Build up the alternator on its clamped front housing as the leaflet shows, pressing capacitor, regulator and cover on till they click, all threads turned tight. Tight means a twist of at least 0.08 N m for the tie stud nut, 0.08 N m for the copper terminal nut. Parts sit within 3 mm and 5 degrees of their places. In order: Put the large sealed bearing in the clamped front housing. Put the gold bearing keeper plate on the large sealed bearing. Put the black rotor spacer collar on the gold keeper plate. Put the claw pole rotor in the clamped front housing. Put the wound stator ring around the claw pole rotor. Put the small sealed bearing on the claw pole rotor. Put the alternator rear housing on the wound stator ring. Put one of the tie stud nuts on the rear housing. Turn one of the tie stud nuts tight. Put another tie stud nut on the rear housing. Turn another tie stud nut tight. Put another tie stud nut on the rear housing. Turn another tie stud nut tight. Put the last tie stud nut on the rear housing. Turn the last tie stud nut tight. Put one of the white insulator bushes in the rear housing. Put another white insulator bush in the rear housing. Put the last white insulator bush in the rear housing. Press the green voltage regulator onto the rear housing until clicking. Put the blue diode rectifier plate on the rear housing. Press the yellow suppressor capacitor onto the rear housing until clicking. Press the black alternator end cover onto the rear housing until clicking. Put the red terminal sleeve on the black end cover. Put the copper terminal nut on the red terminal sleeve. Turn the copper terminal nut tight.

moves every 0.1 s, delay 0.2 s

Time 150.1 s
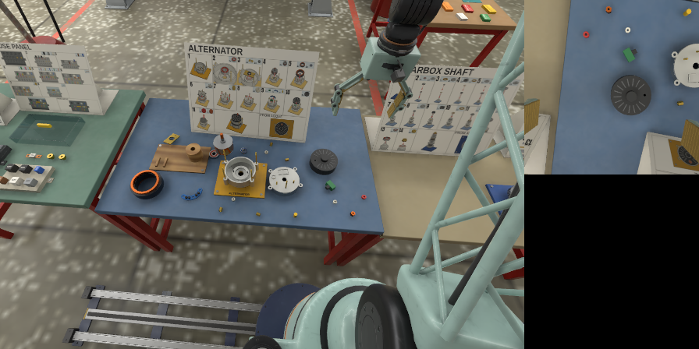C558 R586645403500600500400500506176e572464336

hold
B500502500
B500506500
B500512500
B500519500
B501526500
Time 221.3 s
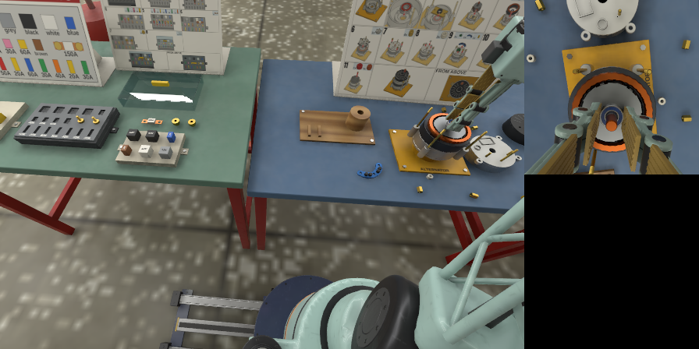C558 R640622374499600500468500405030e595452306

R500500499500500500511
hold
hold
hold
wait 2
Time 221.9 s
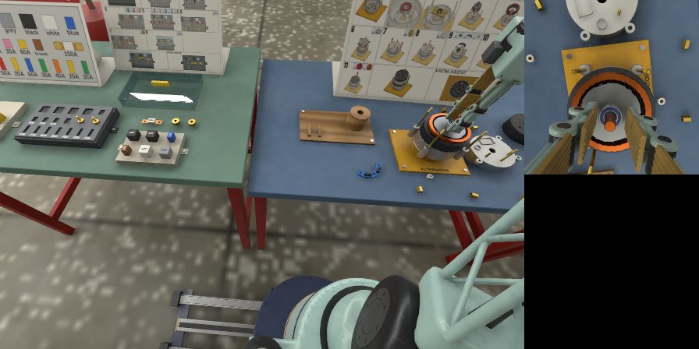C558 R640622374499600500468500405041e595452306

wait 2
R500494500
R500488500
R503483499
R508482499500499500540
R520486498500497500540
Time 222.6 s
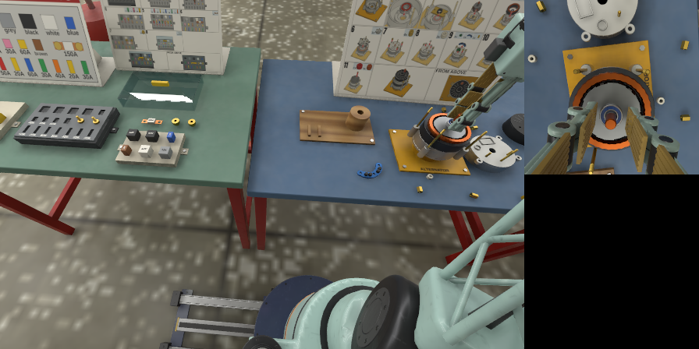C558 R640619374499600500468500405041e594451303

R533491497500495500540
R548500496499494500540
R557505494499493500540
R561512494500492499540
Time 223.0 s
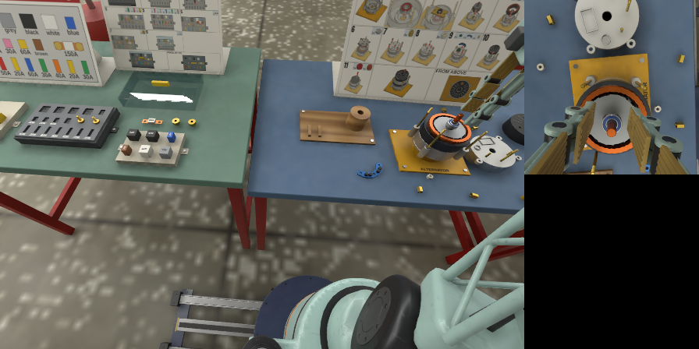C558 R650613373499600500473500404060e599452302

R559516494500492499540
R553521495500493498540
R544525496500494498535
R530525496500496497500
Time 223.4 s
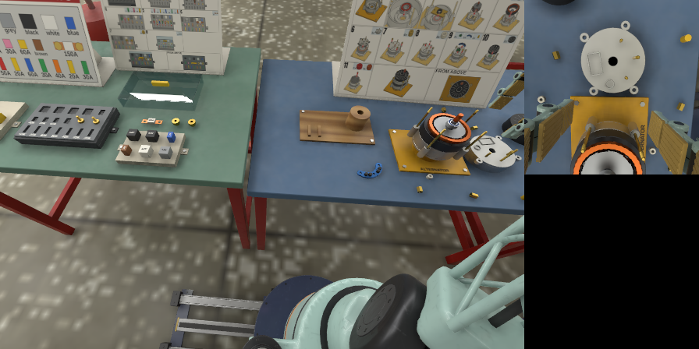C558 R675618371497600500484499401118e615460306

R520524498500498497500
R509519499
R504513500
R500506500
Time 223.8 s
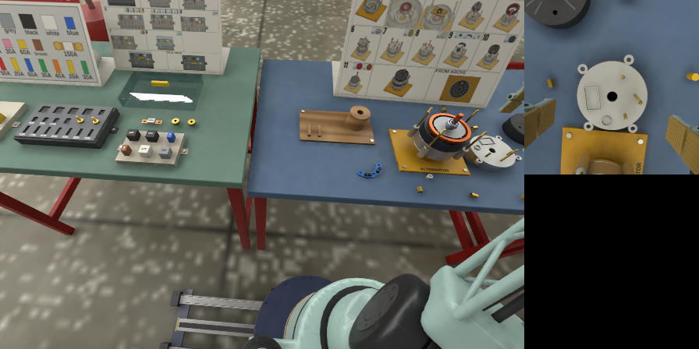C558 R686628369498600499489499401145e624466309

hold
hold
hold
R501505501
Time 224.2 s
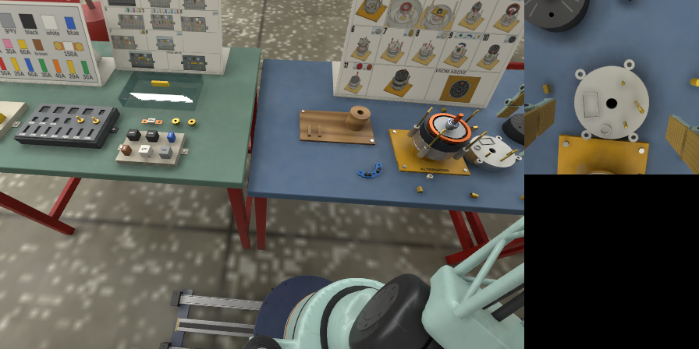C558 R687631369499600499489499401145e624466310

R501511500
R501521500501499500500
R501528499
R501533500
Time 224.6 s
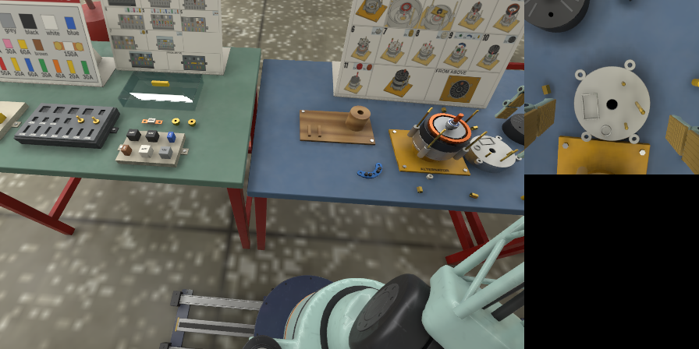C558 R687634369499600499489499401145e626468311

R500533500
R499530500500500499500
R500524500
R500516500
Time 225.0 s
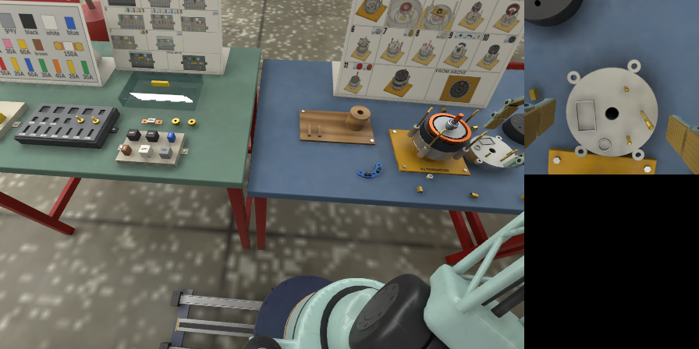C558 R687647369499600500489500401145e632475317

R500509500501500499475
R499504500
R500502500500500500500
hold
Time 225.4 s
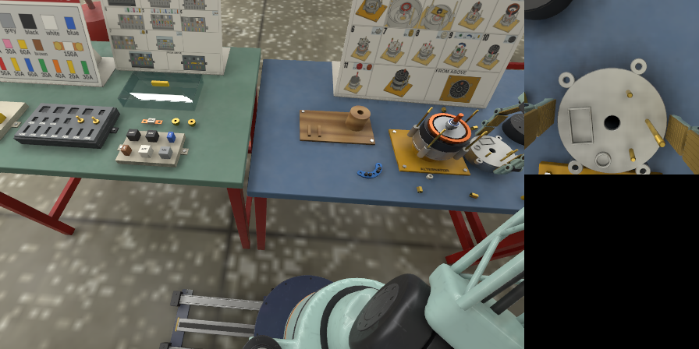C558 R687654369500600500490500401140e634477318

hold
hold
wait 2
R500495500
R500487500500501500500
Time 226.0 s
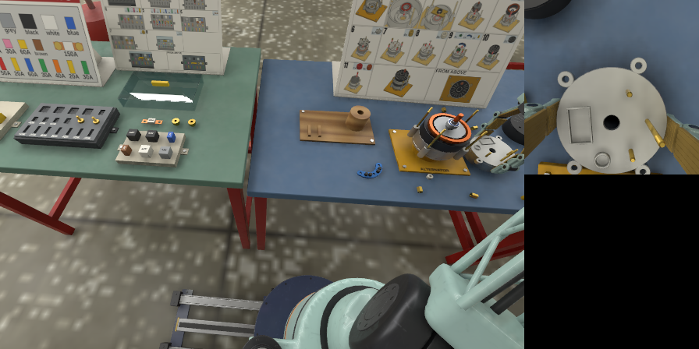C558 R687654369500600500490500401130e634477318

R500475502500504500500
R499465506500509500500
R498456511500518500500
R498454515500526500500
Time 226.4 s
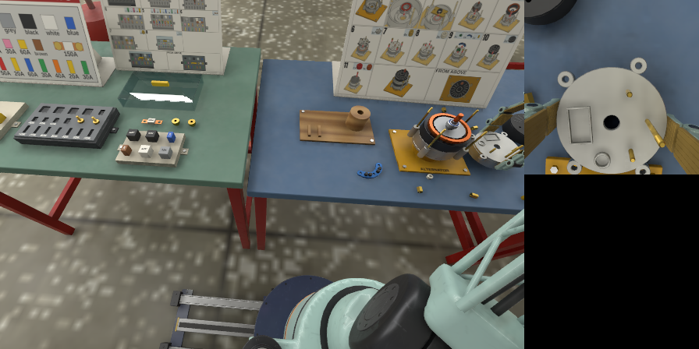C558 R687645370500600501483501401130e630472315

R497455517500532501500
R495459518500536501500
R493462517500537501500
R491465516500538500500
